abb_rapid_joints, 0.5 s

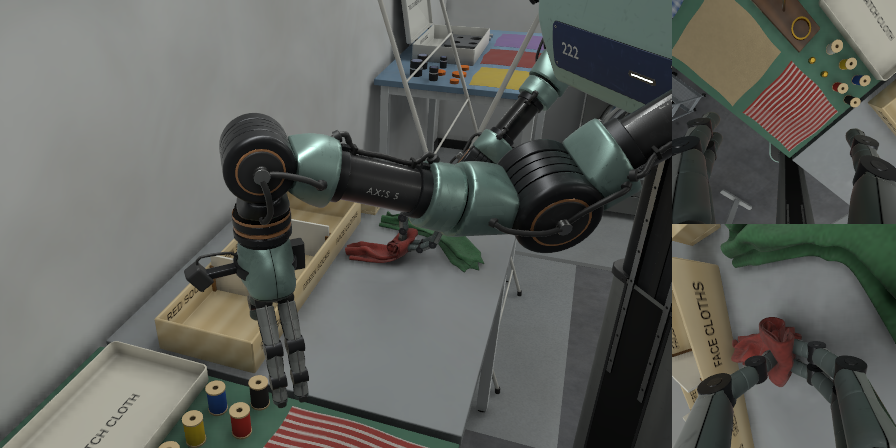R joints -54 28 101 -27 -33 -93, 165 -458 45, 41 -36 -83, -64 54 -55, 10, tips 0 -14 145, 12 13 147, -12 13 146. L joints 45 -17 63 -12 -109 98, 613 96 313, 0 0 -100, 0 -100 0, 126, tips 0 75 145, 12 -74 147, -12 -74 147. Torso joints 940. Base. Camera 733 662 800, -29 -82 -50, -94 34 -1
T_ROB_R: MoveAbsJ [-54.0,28.0,101.4,-27.4,-32.8,-92.7], vmax, fine, tool0;
T_ROB_R: g_MoveTo 10.4;
T_ROB_R: Set_thumb [0.0,-14.3,145.2];
T_ROB_R: Set_index [11.5,13.5,146.7];
T_ROB_R: Set_middle [-11.5,12.8,146.3];
T_ROB_L: MoveAbsJ [44.8,-16.7,63.4,-12.5,-109.0,97.8], vmax, fine, tool0;
T_ROB_L: g_MoveTo 126.1;
T_ROB_L: Set_thumb [0.0,75.1,145.4];
T_ROB_L: Set_index [11.5,-74.1,146.5];
T_ROB_L: Set_middle [-11.5,-74.1,146.5];
Set_torso [940.2];
Set_base [0.0,0.0,0.0];

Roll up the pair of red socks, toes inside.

T_ROB_R: MoveAbsJ [-53.3,40.8,107.0,9.9,-43.0,-111.1], vmax, fine, tool0;
T_ROB_R: g_MoveTo 8.1;
T_ROB_R: Set_thumb [0.0,-13.4,145.2];
T_ROB_R: Set_index [11.5,12.2,146.3];
T_ROB_R: Set_middle [-11.5,11.3,145.6];
T_ROB_L: MoveAbsJ [44.7,-16.7,63.5,-12.5,-109.1,97.8], vmax, fine, tool0;
Set_base [0.2,0.1,0.0];
